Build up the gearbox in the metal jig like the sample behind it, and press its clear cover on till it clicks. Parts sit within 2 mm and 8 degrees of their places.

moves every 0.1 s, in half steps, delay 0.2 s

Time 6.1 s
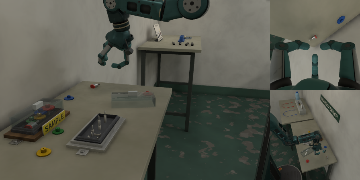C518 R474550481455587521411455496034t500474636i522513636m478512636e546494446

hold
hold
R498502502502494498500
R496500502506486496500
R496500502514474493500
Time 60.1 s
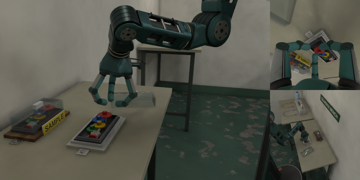C518 R485563414480598495513498401029t500477636i520511636m481511636e554512426

R556496619508506468500
R539502592506506458500
R523504557502504464500
R511504527501502478500
hold
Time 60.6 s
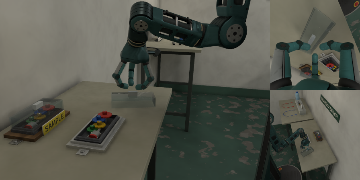C518 R499561442493600500508500400029t500477636i520512636m480511636e569514434

hold
hold
hold
hold
hold
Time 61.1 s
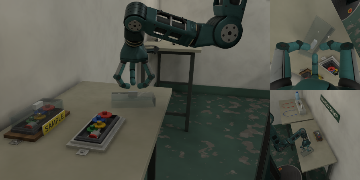C518 R500562444500600500507500400029t500477636i520512636m480511636e566514434

R498502500
hold
hold
R500504500
R500510498
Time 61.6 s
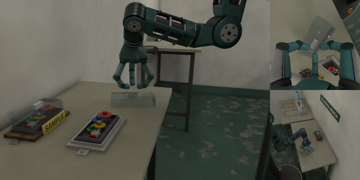C518 R500562444500600500507500400029t500477636i520512636m480511636e566514434

R502516498
R502520498
R500524500
R500524500
R500518500
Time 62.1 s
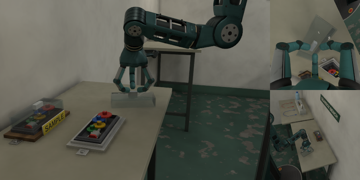C518 R500565444500600500507500400029t500477636i520512636m480511636e566514434

R500512500
R500506500
hold
hold
hold
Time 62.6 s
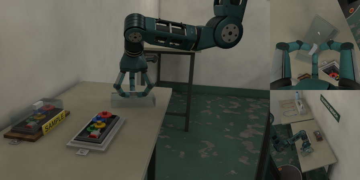C518 R500569444500600500507500400029t500477636i520512636m480511636e567514434

hold
hold
R500498500
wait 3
Rt500505500i496498500m504498500
hold
Rt500505500i496498500m504498500
Rt500504500i496498500m504498500
Ri496498500m504498500
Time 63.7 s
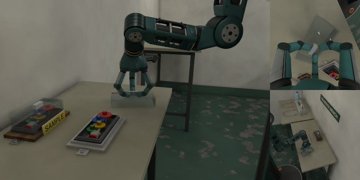C518 R500569444500600500507500400023t500480636i518510636m483510636e567514434

Rt500498500i498499500m501500500
Rt500501499i497498498m503498498
Rt500504497i495497495m506497495
Rt500506496i492496494m508495494
hold
Rt500507497
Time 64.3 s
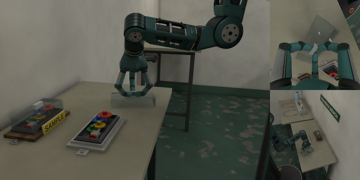C518 R500569444500600500507500400016t500482636i513508636m487508636e567514434

Ri495497497m506497497
Rt500507497i494497496m506496496
hold
hold
R502494500
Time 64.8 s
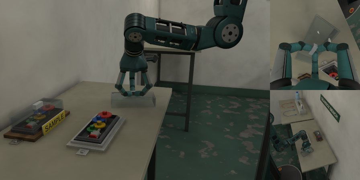C518 R500569444500600500507500400014t500482636i512507635m488507635e567514434

R502488500
R500478500
R498470498500498498500
R495462490500492498500
R489460475500482500500
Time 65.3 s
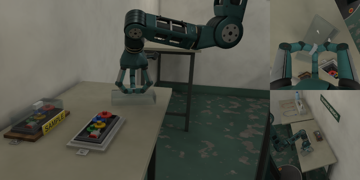C518 R500566444500600500507500400014t500482636i512507635m488507635e567514434

R477462447500462500500
R466466418500440498500
R455472397500426498500
R452478389500420500500
R452490387498418500500
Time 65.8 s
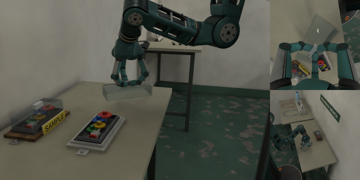C518 R494556431501600501540500408014t500482636i512507635m488507635e563514433

R452500387498418500500
R454510391498422500500
R457516402498428502500
R470520430498448502500
R482522461498472502500
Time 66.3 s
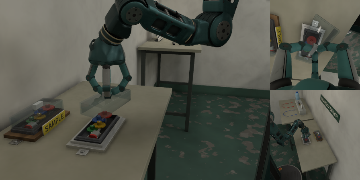C518 R482555402501600502590500457014t500482636i512507635m488507635e555512425

R493522486498488500500
R500522498
R500516502
R500512502
hold
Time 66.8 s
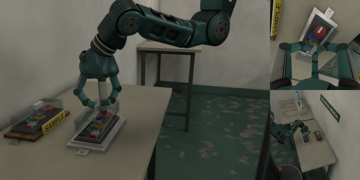C518 R479561395501600501597500476014t500482636i512507635m488507635e552511423

hold
hold
hold
R500502502496502498500
R498506502492504496500
R498508500
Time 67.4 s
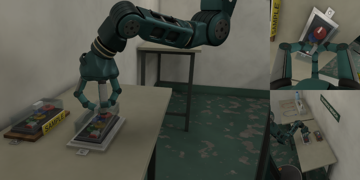C518 R479562395500600501597500475014t500482636i512507635m488507635e552511423

R498510500
R500512500
R500512500
R502512500
R500514500
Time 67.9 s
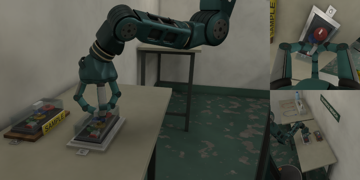C518 R478564395502600497596497474013t500482636i512507635m488507635e552511423

R500518500
R502522502
R500524502
R500528502
R500532502
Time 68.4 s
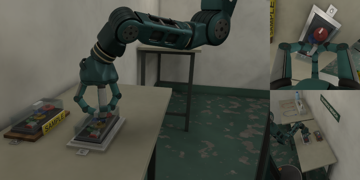C518 R478565395501600497597498474013t500482635i511507633m489507634e552511423

R500536502
R500540502
R494502500500500498500
hold
R492506498
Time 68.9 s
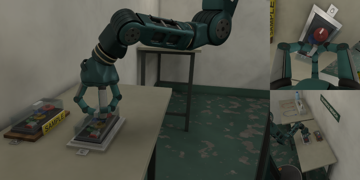C518 R478566395499600497597500474013t500481633i511506632m489506633e552511423

hold
hold
hold
R494504500
R494500498
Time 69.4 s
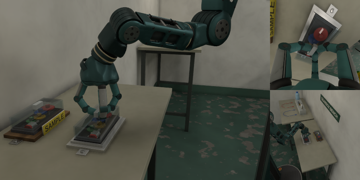C518 R478565395500600497597499474013t500482635i511506634m489506634e552511423

R494496498
R494494498
hold
hold
hold
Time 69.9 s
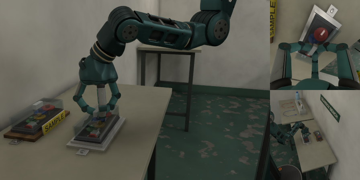C518 R478565394501600497597498474013t500481636i511506634m489506635e552511423

R498500498
R498502498
R498506498
R498508498
hold
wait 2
